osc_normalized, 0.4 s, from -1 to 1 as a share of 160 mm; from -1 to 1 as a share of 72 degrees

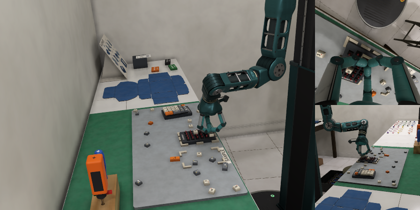R 354 -18 42, 0 0 -100, 16 99 0, 3, tips 0 -10 136, 8 5 135, -8 5 136. Base. Camera 787 1029 663, -19 -90 -39, -96 25 -9

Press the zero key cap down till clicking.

[-0.001, 0.000, -0.056, 0.000, 0.000, 0.000, 0.94, 0.000, 0.000, 0.000, 0.000, 0.000, 0.000, 0.000, 0.000, 0.000, 0.000, 0.000, 0.000]
